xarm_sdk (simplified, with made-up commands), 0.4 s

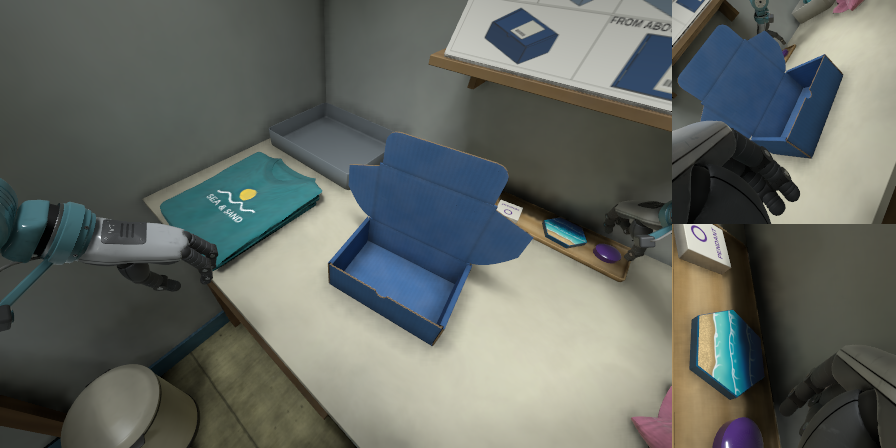R 551 -609 853, -2 -28 -96, 100 -7 0, 39, tips 15 10 125, 15 84 126, 6 44 74. L 385 214 969, 13 -6 -99, -36 93 -10, 27, tips 15 -26 124, 21 -68 126, 4 -68 125. Base. Head 0 47. Camera 161 0 1328, 68 0 -73, 0 -100 0
right.set_servo_cartesian([551.4, -609.3, 853.3, 179.8, 16.2, 86.0])
right.set_gripper_position(345)
right.move_thumb(15.0, 9.9, 124.6)
right.move_index(15.1, 83.8, 125.5)
right.move_middle(6.0, 43.8, 74.3)
left.set_servo_cartesian([385.2, 214.3, 968.8, -174.2, 5.5, -158.2])
left.set_gripper_position(243)
left.move_thumb(14.6, -25.5, 123.9)
left.move_index(21.5, -68.1, 125.5)
left.move_middle(3.8, -67.9, 125.2)
base.move(0.0, 0.0, 0.0)
head.move(-0.1, 47.1)

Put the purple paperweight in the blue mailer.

right.set_servo_cartesian([554.2, -609.4, 818.5, 179.8, 16.3, 86.0])
right.set_gripper_position(350)
right.move_thumb(15.0, 9.7, 124.6)
right.move_index(15.2, 84.0, 125.6)
right.move_middle(6.0, 43.8, 74.6)
left.set_servo_cartesian([385.4, 214.2, 968.8, -174.2, 5.5, -158.2])
left.set_gripper_position(247)
left.move_thumb(14.7, -24.7, 124.2)
left.move_index(21.4, -68.0, 125.5)
left.move_middle(3.8, -68.1, 125.2)
base.move(0.1, 0.2, 0.0)
